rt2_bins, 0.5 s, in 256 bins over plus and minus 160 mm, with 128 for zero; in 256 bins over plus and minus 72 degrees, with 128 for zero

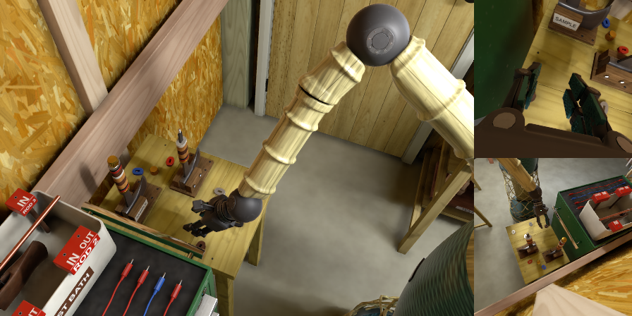R 726 173 96, 57 21 -80, 35 -94 1, 49. Camera 285 525 1215, 36 -43 -82, -76 -65 0

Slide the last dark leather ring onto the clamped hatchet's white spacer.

0 110 151 108 128 128 128 144
